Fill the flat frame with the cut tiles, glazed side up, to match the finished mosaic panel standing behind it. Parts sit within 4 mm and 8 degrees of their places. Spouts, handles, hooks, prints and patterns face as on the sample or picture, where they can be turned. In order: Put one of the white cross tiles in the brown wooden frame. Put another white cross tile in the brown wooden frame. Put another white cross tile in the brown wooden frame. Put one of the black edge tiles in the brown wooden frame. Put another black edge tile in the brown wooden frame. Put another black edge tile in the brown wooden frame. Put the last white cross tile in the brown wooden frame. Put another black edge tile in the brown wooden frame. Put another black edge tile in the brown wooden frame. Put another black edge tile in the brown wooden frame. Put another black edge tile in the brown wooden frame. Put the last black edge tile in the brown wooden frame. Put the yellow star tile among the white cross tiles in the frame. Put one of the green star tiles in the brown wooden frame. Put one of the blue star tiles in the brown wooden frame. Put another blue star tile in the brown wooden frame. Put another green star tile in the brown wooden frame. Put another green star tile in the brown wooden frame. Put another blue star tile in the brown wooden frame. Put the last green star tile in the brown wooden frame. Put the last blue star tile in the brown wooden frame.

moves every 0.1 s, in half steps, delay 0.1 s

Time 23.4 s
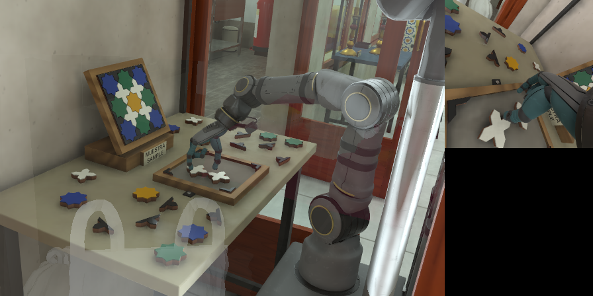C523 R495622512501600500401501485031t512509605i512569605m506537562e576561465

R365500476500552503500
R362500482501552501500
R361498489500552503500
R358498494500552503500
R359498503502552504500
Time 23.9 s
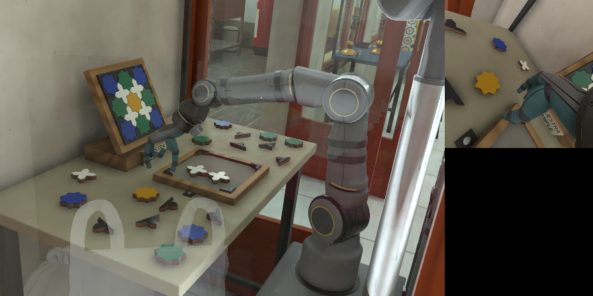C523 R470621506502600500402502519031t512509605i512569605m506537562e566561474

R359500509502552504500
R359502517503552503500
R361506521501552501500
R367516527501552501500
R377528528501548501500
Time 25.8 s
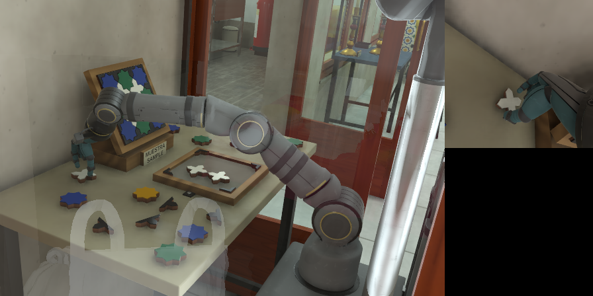C523 R424629511501600500429500570031t512509605i512569605m506537562e523587485

hold
hold
R500510500t500505500i500495500
R500518500499502501500
R500522500t500505500i500495500
R499518501t500504500i500495500
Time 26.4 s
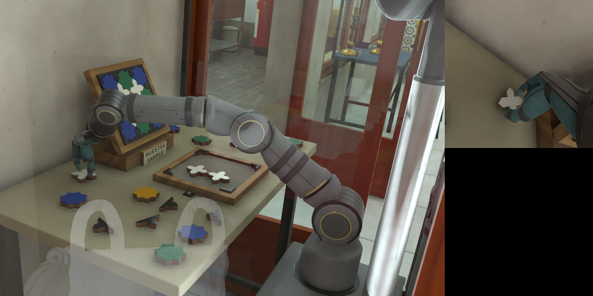C523 R424630511500600500429500571025t512513605i512565605m506537562e523587485

R500512500t500504500i500495500
Rt500504500i500495500
Rt500505500i500495500
Rt500505500i500495500
Rt500501500i500499500
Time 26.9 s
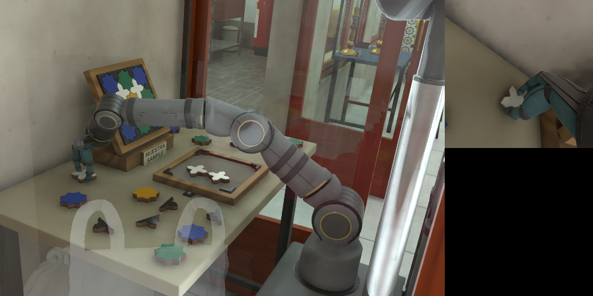C523 R424632511500600500430500571017t513518605i512559605m506537562e523587485

R501496501t500504499i501495499
R501480501t501509498i502491498m500500497
R506460500t501511497i502489497
R529440489501504501500
R559430478501510501500t501511498i501488497m500500497
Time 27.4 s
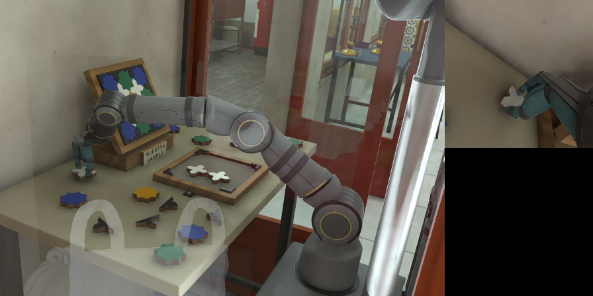C523 R425629511500600500430500571015t513520604i513557605m506537559e523587485

R593440466500514500500
R620458464500518500500m500500497
R639480470499520499500i501489497m500500497
R649492480499522499500
R651498498499524499500
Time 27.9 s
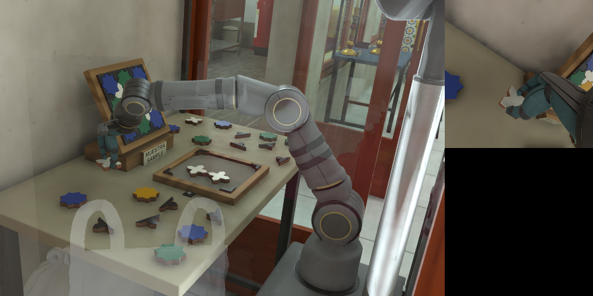C523 R444620505499600500437499578015t513519605i513557605m506537555e539571481

R651500514499524499500t501512497m500500498
R646500534500524497500
R641500551500522497500
R633500568500522497500
R626500581499522499500
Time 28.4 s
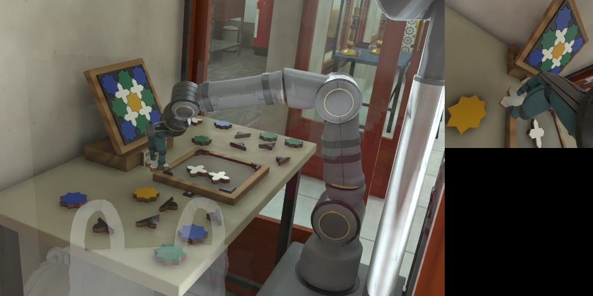C523 R472620510499600500449499586015t513520604i512557605m506537553e562562473

R617500594499522499500
R608500605500522500500
R595504609500522500500
R585510608501520499500
R563518585501516499500
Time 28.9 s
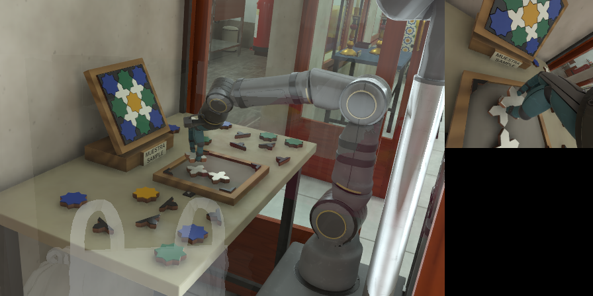C523 R494620528499600500463500593015t513520604i512557605m506537553e575561469

R542524561501512499500
R521524533
R511516518
R505510510
R502504504
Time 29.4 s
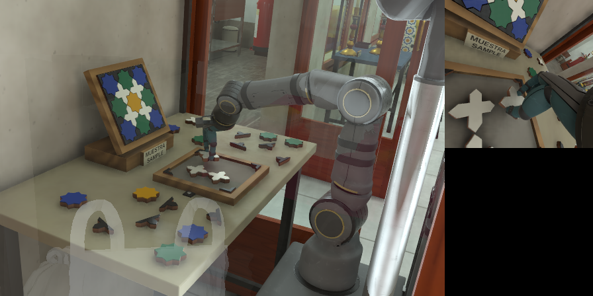C523 R501624538500600501469499595015t513520604i512557605m506537553e575561470

hold
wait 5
R497500500
hold
hold
hold
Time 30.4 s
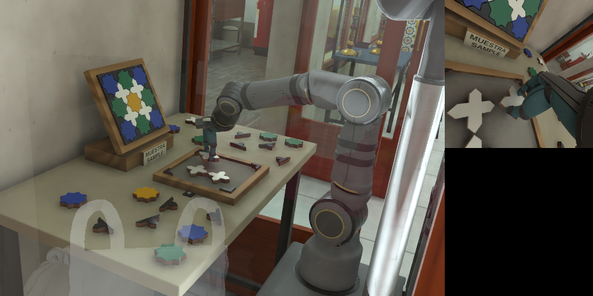C523 R501625538500600501469499595015t513520604i512557605m506537553e575561470

hold
R501504501499498499500
R501508501497496500500t500511497m500501499
R501516501
R499520501
R499522501
R499518501
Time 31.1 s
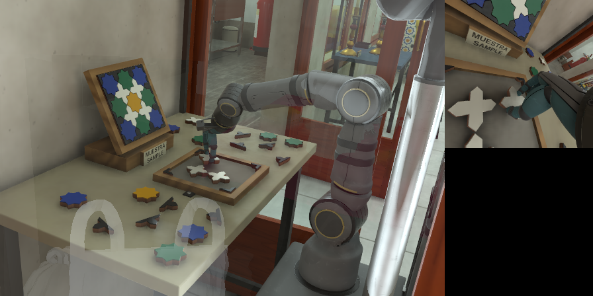C523 R501627538500600500467500594015t512519604i512557605m506538552e574561470

R500514500
hold
hold
hold
R500500503
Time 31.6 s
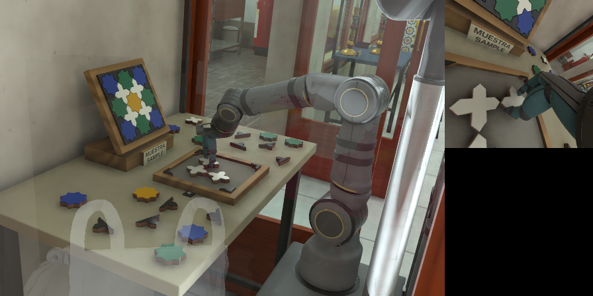C523 R501629538500600500467500594015t512519604i512557605m506538552e574561471

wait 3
Rt500509498i501492498
Rt500503500i500497500
Rt500499500i500501500
Rt500499500i500501500
Rt500498500i500502500
Rt500498500i500502500
Rt500494500i500507500m500500502
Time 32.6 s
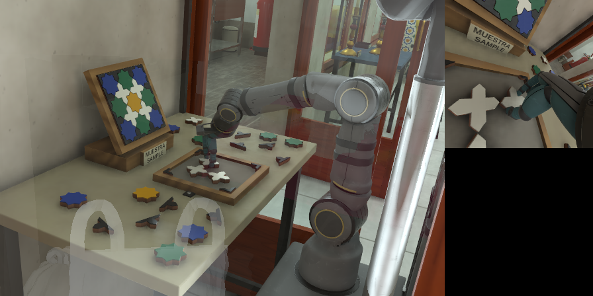C523 R501629539500600500467500594018t512518604i512559605m506538552e574561471

R500494500t500493500i500508500m500499505
R500480500t501496500i501506500
R500466494m500500505
R500458465501504499500m499500505
R501458428501508499500
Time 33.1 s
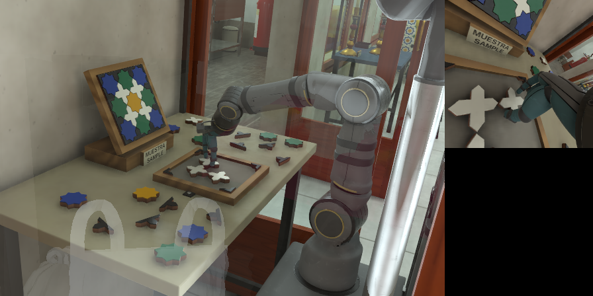C523 R501627538499600500467500594027t513512604i513567605m506537557e574561470

R503468391501512499500m500499503
R506480370500514500500
R507490360500516500500m500500501e545510454
R507496357500516500500m500500501
R507500357499516499500
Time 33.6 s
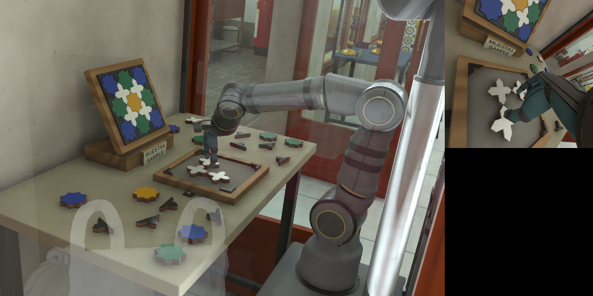C523 R502621519499600501474499596027t513512604i513567605m505536562e583562464

R507502357499516499500
R510502357499516499500
R510504357499516499500
R510516362499514499500
R508526374497512500500
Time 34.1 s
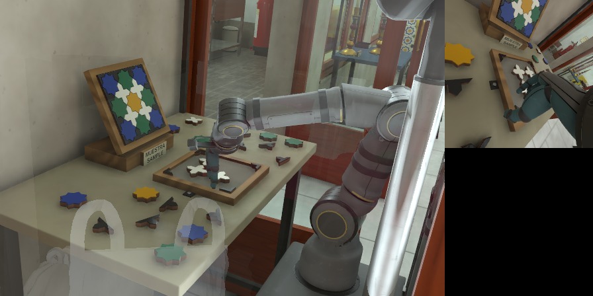C523 R504621491500600501484499599027t513512604i513567605m505536562e588563458

R505536406497510500500
R502538442
R500532473
R501524490
R500512497499500499500
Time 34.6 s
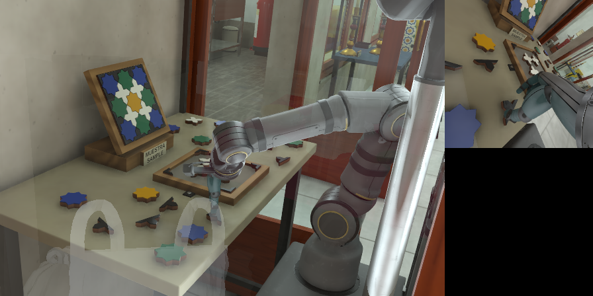C523 R505627473499600501491499600027t513512604i513567605m505536562e586563459

R500506500
hold
hold
hold
R500510503t500505500i500495500
R501518501
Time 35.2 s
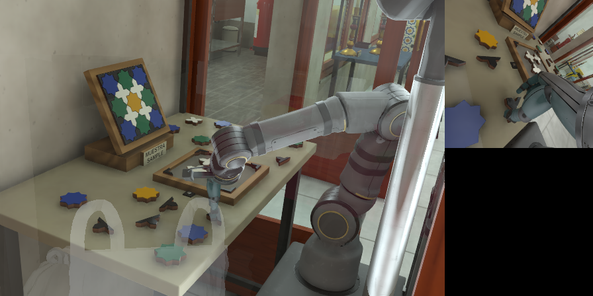C523 R505629473500600500491500600027t513512604i513567605m505536562e585563459

R501522501t500505500i500495500
R499520501t500504500i500495500
R499512501t500504500i500495500
Rt500504500i500495500
Rt500504500i500494500
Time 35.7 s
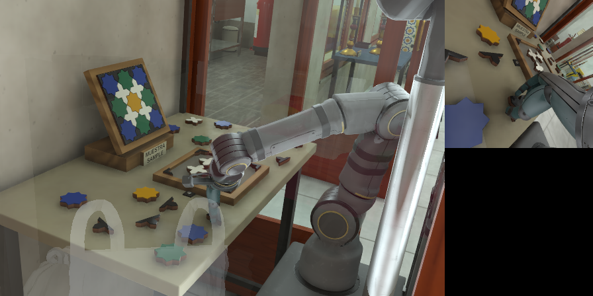C523 R505632473500600500491500600016t513518604i513559606m505536562e584562459

Rt500504500i500495500
Rt500504500i500494500
Rt499504500i500494500
Rt499504500i500494500
Rt499500500i500496500
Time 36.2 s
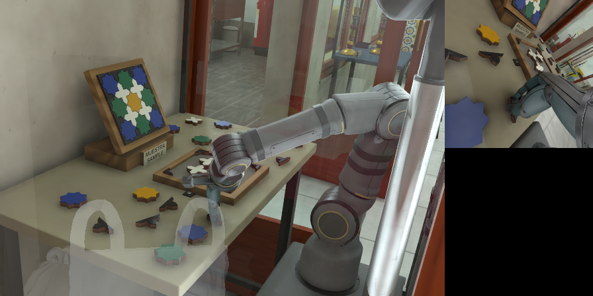C523 R505632473500600500491500600008t513523605i513552606m505536562e584562459

Rt501504499i501495498m500500499
R500496503t501508497i501491496m500500498
R500480503t502512497i502490496m500500497
R500460508500502500500
R503440532500512500500t501512497i502490497m500500497
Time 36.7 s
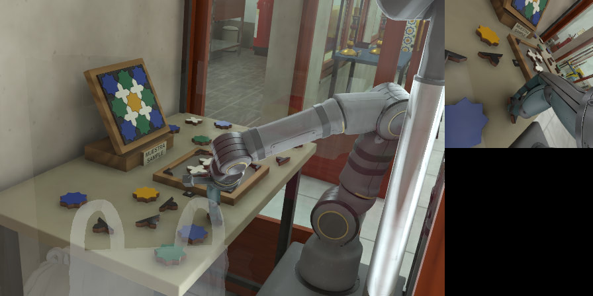C523 R505631473500600500491500600006t513524604i513549605m505537560e585563459

R505430562500524500500
R512442596500538500500t501511497m500500497
R523462617500546500500
R533482626500550500500
R542494629500550500500i501489496m500500497
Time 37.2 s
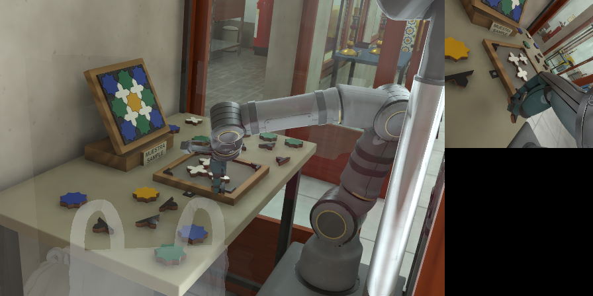C523 R507621487500600500510500599006t513524604i514550606m505537557e585563458

R552502624500550500500
R556510614500548500500
R549518589501538499500
R535526559501526499500m500501498
R521524533501514499500
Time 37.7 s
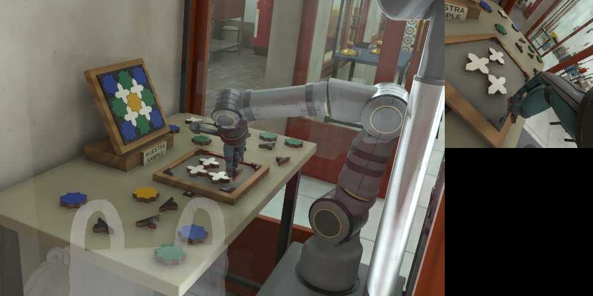C523 R517622509500600499540501591006t513524604i513550605m505537554e582562459

R509518517501508501500
hold
R502504504
hold
hold
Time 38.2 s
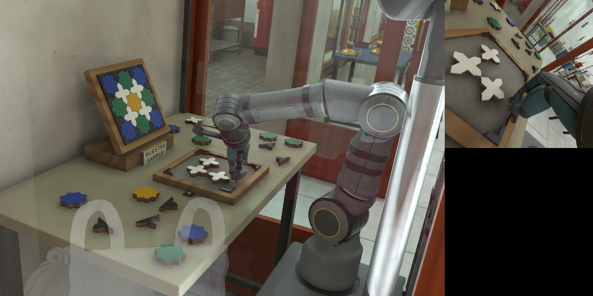C523 R519625512499600500545500589007t513524604i513550605m506538552e581562459

hold
R499502501500504497500
R500508503500506497500
R499516504
R500522503500504500500
R499522501
R499518501
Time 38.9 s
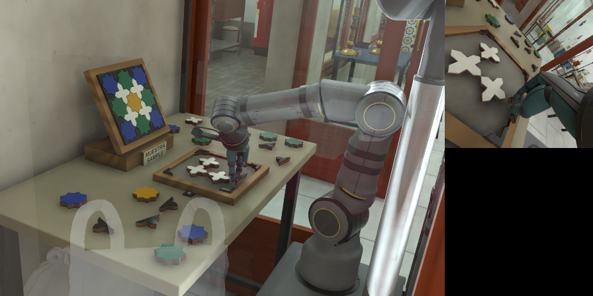C523 R519627512501600500547499588007t513524604i513550605m506538552e580562460

R499512501
R499508501
hold
hold
hold
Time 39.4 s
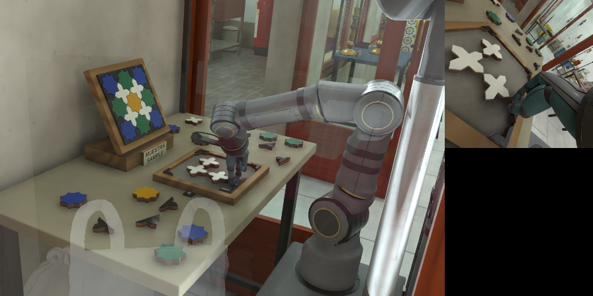C523 R519629512500600500548500588007t513524604i513550605m506538552e579561461

R501500501t501508498i501492498
Rt500503499i500497499
Rt500499500i500501500
Rt500499500i500501500
R499500501t500498500i500502500
Rt500498500i500502500
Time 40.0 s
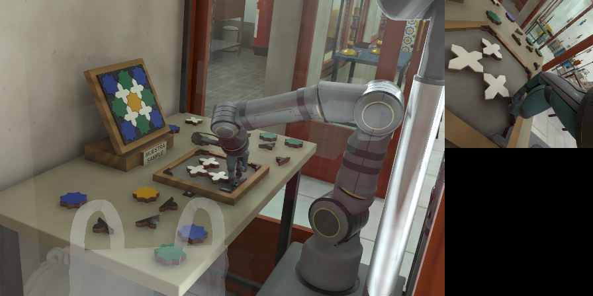C523 R519629512500600500548500588009t513523604i513551606m506538552e579561461

R499498501t500494500i500507500m500500501
R499492501t500492500i500510500m500500502
R500478503t500495500m500499506
R505464510m500500506
R524456536499504501500m500500505
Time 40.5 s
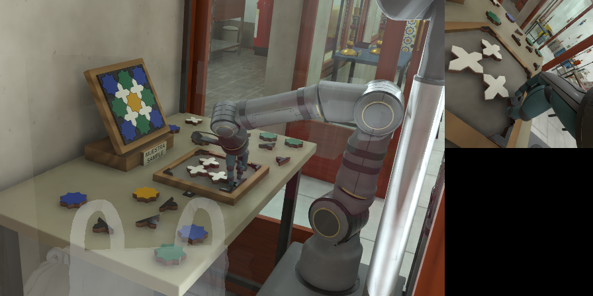C523 R519628512500600500548500588020t513516604i513560606m506537555e579562461

R547458570499506501500m500500505
R569470599500510500500
R583482617500510500500
R587492624501512499500
R590498627500512500500
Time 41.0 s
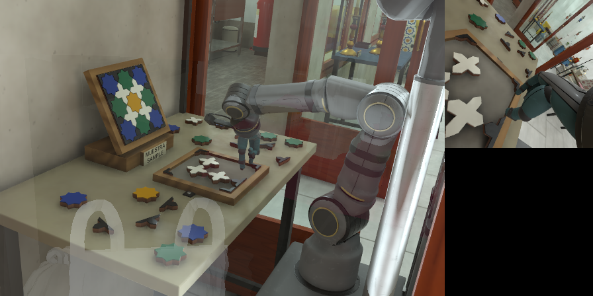C523 R527621525500600500551500586021t513516604i513562606m506537562e581562459

R589500628501512499500
R587504627501512499500
R586514623501512499500
R580524614503510500500
R562536587501508501500
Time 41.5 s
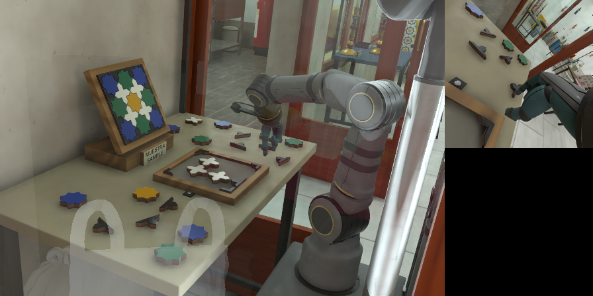C523 R544621549500600499558501581021t513516604i513562606m506537562e578561465

R538540557
R517536529
R506524514
R503514506
R500506503
